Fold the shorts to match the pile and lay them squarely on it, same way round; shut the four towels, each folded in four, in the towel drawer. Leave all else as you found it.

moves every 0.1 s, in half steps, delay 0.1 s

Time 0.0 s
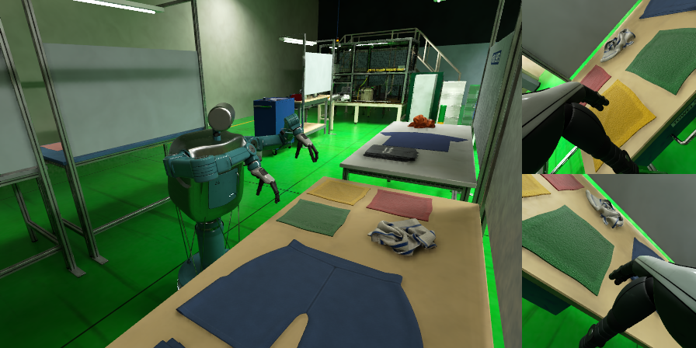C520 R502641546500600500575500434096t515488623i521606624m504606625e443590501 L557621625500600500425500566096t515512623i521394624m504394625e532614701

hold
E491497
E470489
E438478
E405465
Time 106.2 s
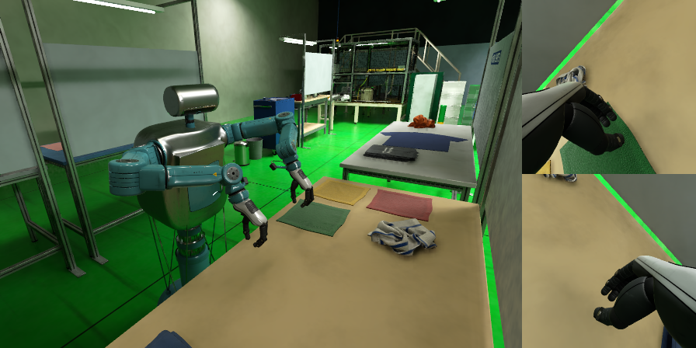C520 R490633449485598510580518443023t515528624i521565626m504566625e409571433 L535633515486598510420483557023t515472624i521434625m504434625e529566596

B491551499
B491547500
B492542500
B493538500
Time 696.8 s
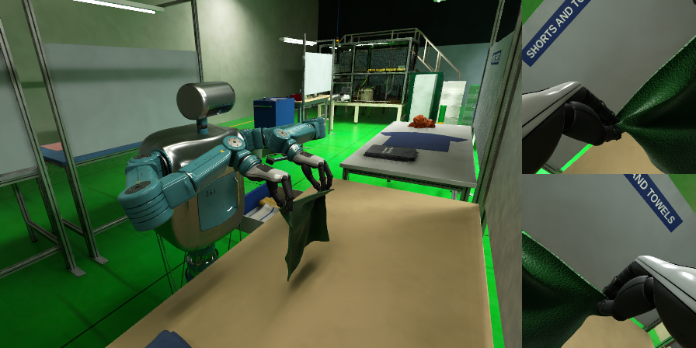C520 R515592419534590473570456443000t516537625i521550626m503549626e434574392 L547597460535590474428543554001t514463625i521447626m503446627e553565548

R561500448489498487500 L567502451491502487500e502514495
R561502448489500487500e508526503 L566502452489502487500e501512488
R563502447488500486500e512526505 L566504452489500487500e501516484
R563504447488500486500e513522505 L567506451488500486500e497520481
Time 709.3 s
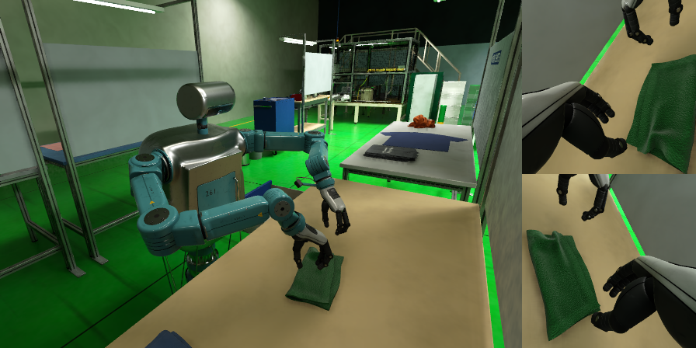C520 R528634416494600499598506517039t515520624i521574625m504574625e438592396 L557634463500600500450500587040t515481624i521426625m504426625e555582557

R486506516500472500500 L505504484500526500500
R484506517502470499500 L505506482500528500500
R484506517501470497500 L505506482500528500500
R486508516501470497500e495502498 L504506480500528500500
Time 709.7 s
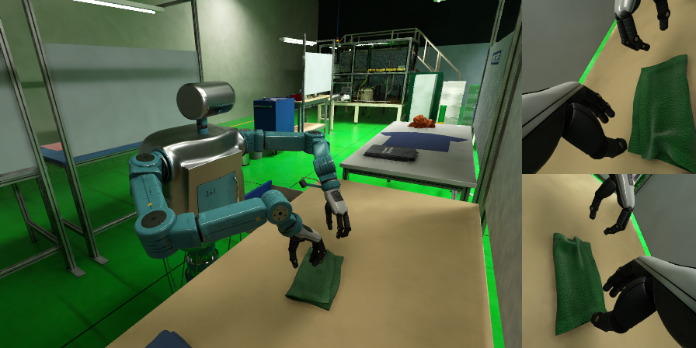C520 R525635419495600499593505537039t515520624i521574625m504574625e437593395 L558635459500600500468500595040t515481624i521426625m504426625e555581555

R486510516502470499500 L503508479498530501500
R486510516500468500500 L501510479498530501500
R486512516500468500500 L499510480499528498500
R488510517502470499500 L497510477499528498500
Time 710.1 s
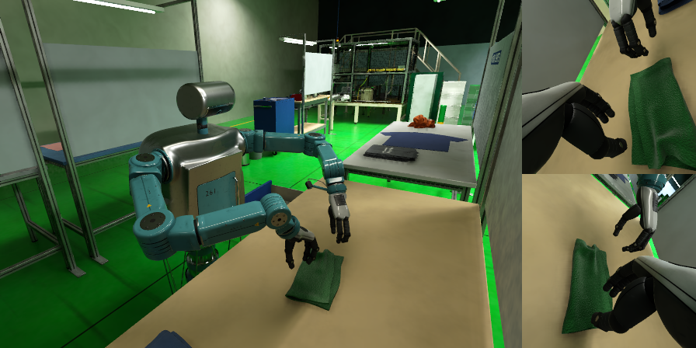C520 R522637423496600498582504557039t515520624i521574625m504574625e436594395 L558637455500600500489500599040t515481624i521426625m504426625e555583552

R490510516502470499500 L497512475500530500500
R492514520502470499500 L494514474500530500500
R501518529502470499500 L489518468500530500500
R511522539502470499500 L481522458500528500500
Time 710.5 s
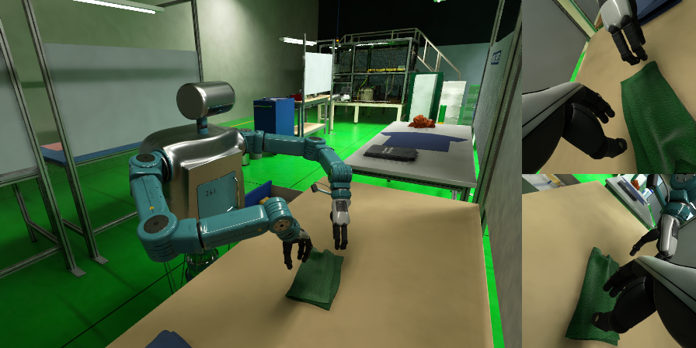C520 R520640427498600498568503574039t515520624i521574625m504574625e437597396 L557640450500600500510500600040t515481624i521426625m504426625e554586545

R520526546504470498500 L474528452500528500500
R524532548504470498500 L472532452499528498500e479518439
R526534543501472497500 L471536459499526498500
R525536537501476497500 L472538467500522500500
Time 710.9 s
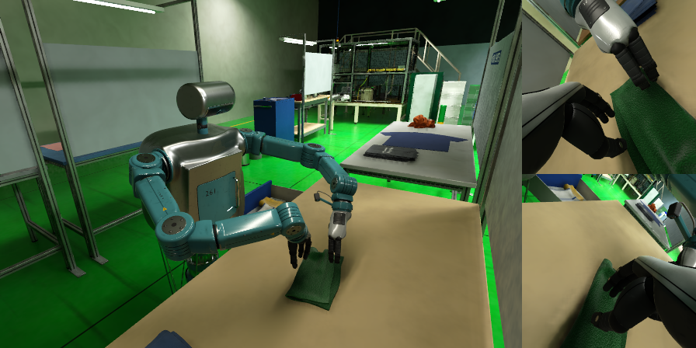C520 R525646436499600500550500587039t515520624i521574625m504574625e445600402 L552646440500600500530500595040t515481624i521426625m504426625e550590533

R521542530502484499500 L480540477500514500500
R518544522500490500500 L485542483
R515538517 L488538488500502500500
R511532513500498500500 L491532491
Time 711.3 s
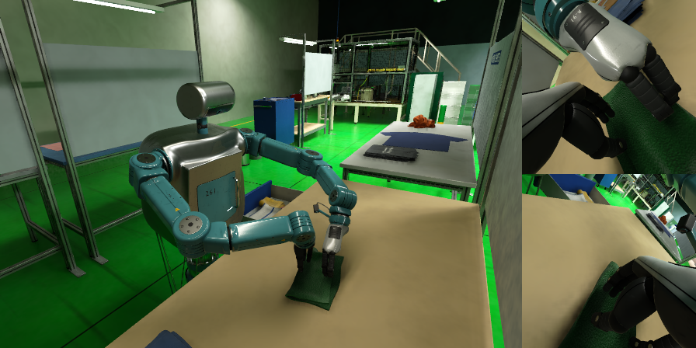C520 R529654442500600500540500592039t515520624i521574625m504574625e452604409 L548654435500600500538500592040t515481624i521426625m504426625e546595526

R505518506500498500500 L496518496
R503506501
hold
L500500500
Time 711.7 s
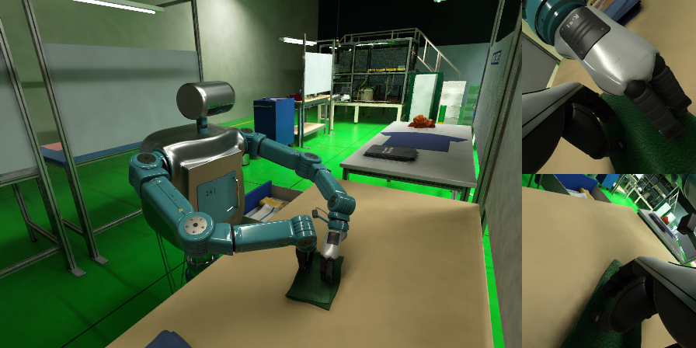C520 R530658443500600500539500592039t515520624i521574625m504574625e454606412 L547658434500600500539500592040t515481624i521426625m504426625e544598524

hold
R500502500 L500502500
R500506500 L500506500
R500508500 L500508500
R500510500 L502510499
R500510500 L502510499499502498500
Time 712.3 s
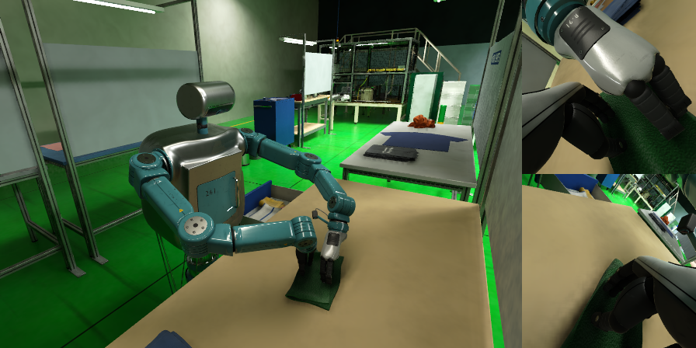C520 R530659443500600500539500592039t515520624i521574625m504574625e454606412 L547659434500600500539500592040t515481624i521426625m504426625e544598524

R500512500 L500512500
R500512500499500498500 L500512500
R500514500 L500512500
R500500500 L500498500
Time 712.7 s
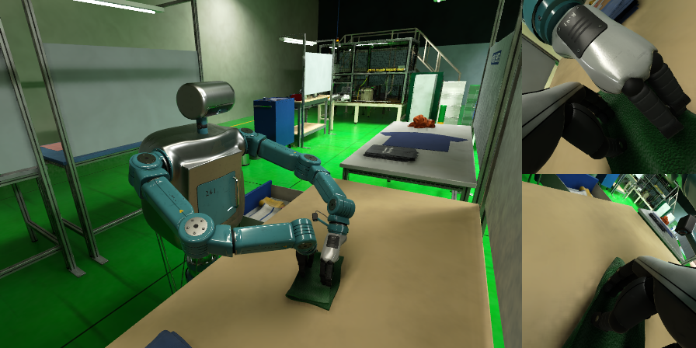C520 R530660443500600500539499592039t515520624i521574625m504574625e454607412 L547661434500600500539500592040t515481624i521426625m504426625e543600523

R500494500
Li501500500
hold
hold
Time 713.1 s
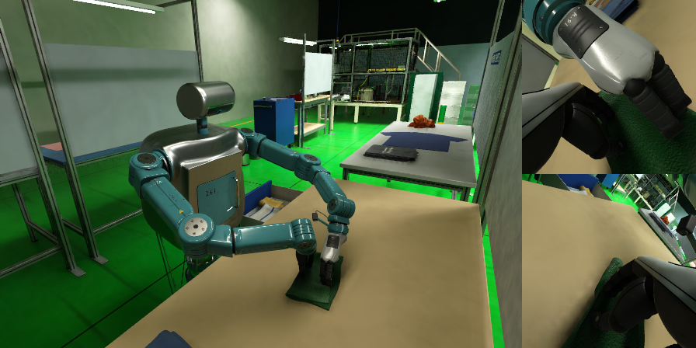C520 R530660443501600500539500592039t515520624i521574625m504574625e454607412 L547660434500600500539500592040t515481624i521426625m504426625e544600523

hold
L500502500
R498502501 L500504500
R498506501 L500506500t499499500
L500506500t499499501
R500506500 L498506501i499500500
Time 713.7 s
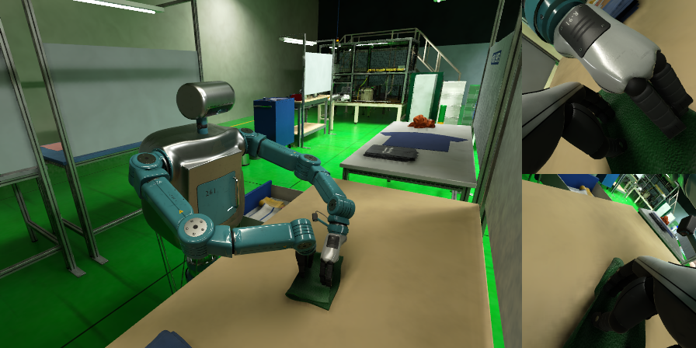C520 R530661443501600500539500592039t515520624i521574625m504574625e454607412 L547661434500600500539500592040t515481624i522426625m504426625e543600523

L500508500
R500506500 Lm499499501
hold
Ri501500501 Lt499500499
hold
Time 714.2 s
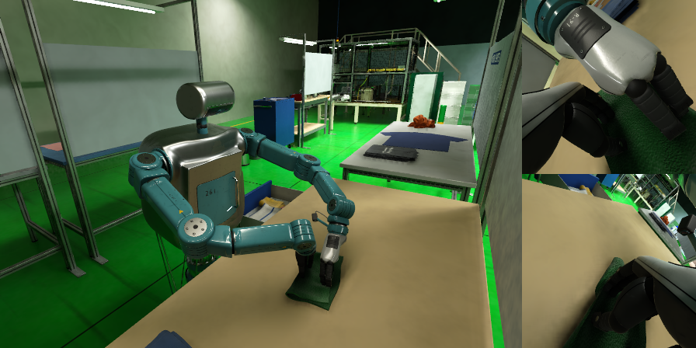C520 R530661444501600500539500592039t515520624i521574626m504574625e454608412 L547661434500600500539500592039t515481625i521426625m504426625e543600523

Rt500499501
Rt500504501i500495500m500496501 Lt500495500i500504500m500504500
R499506498t500505500i500493499m500495500 Lm500505500
Rt500506500i500493500m500495500 L501508502i501505500m500505500
Rt500506500i500493500m500494500 Lt500495500i501505500m500505500
R499508498t500506500i500494500m500495500 Lt500495500i500505500m500505500
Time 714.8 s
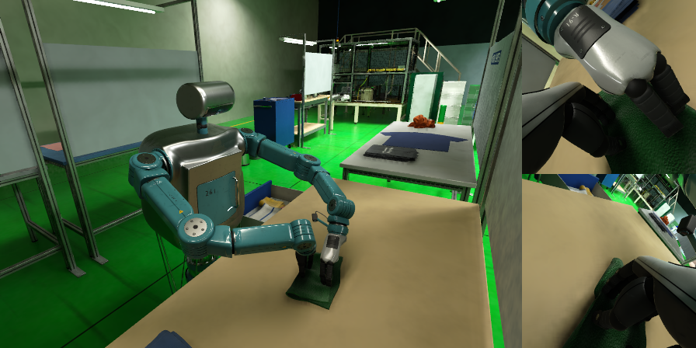C520 R530661444501600500539500592030t515524625i521568626m504568625e454608412 L547661434500600499539500592032t515478625i521430625m504431625e543600523

Rt500506499i500493499m500495500 Lt500495500i500505500m500505500
Rt500506500i500493500m500495500 Lt500494500i500505500m500505500
Rt500506500i500494500m500495500 L500510500t500493500i500506500m500506500
Ri500493500m500495500 Li500506500m500506500
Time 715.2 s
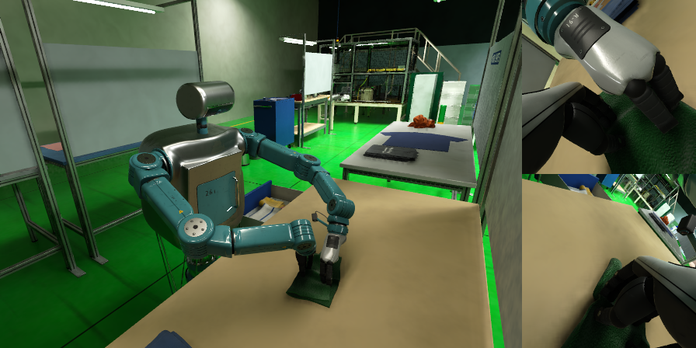C520 R530661443501600500539500592020t515528625i521562626m504563625e454608412 L547661434500600499539500592025t515475625i521434626m504436626e543600523

Rt500508499i500492499m500495500 Lt499493499i500506500m500506500
Rt501508499i500492499m500495500 L503508501t499497499i500507500m500506500
Rt501503499i500495499m500494500 Li500507499m500506499
Ri500497499m500494500 Li500508499m500506499
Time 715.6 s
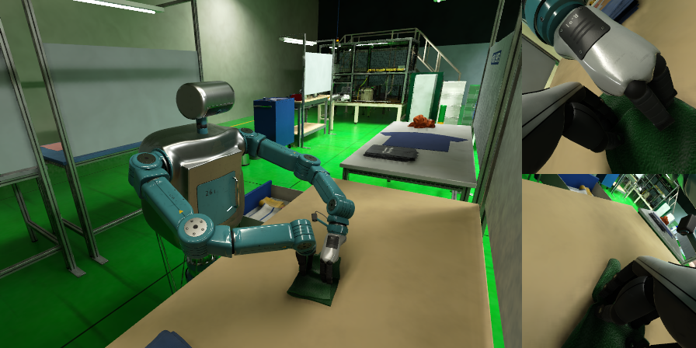C520 R530661444501600500539500592011t514531625i521556627m504558626e454608412 L547661434500600499539500592015t516471625i521440626m504442626e543600523

Rm500494499 Li500507499m500506499
R499508498t500504499i500497499m500498499 Li500507500m500505500
Rt501516496i499489496m500495497 Li500507499m500505500
Rt503530489i498481492m501491495 Li500507499m500506500
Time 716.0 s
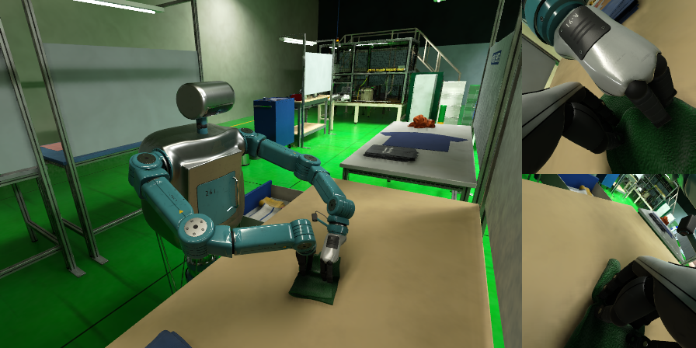C520 R530661444501600500539499592010t515529625i521555626m504554626e454608412 L547661434500600499539500592009t516472625i521447626m504448625e543600523

Rt505541480i497474486m501487492 L502510504t501486497i499509497m501504498
R499508498t505538481m501487493 Lt502471490i498517492m501508495
Lt505458481i497523487m501513492
R497508499i497475487 L502508499i497524487
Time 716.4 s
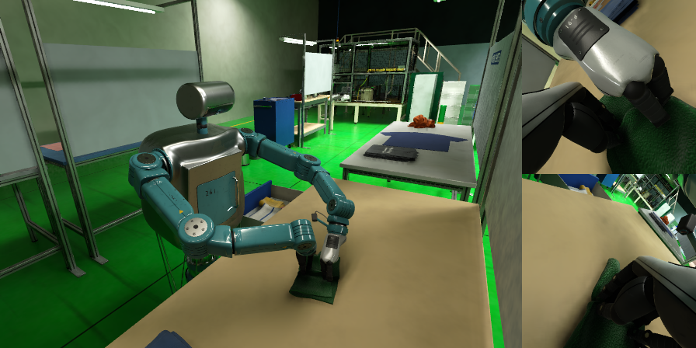C520 R530661443501600500539500592003t515534624i522552625m505553625e454608412 L547661434500600499539500592002t515469624i521452625m504452625e543600523

Rt505538481m499487494
R497510499 Lt505461481i497525486
Ri497474486m499487493 Lt505460480m500512493
Rt505539480
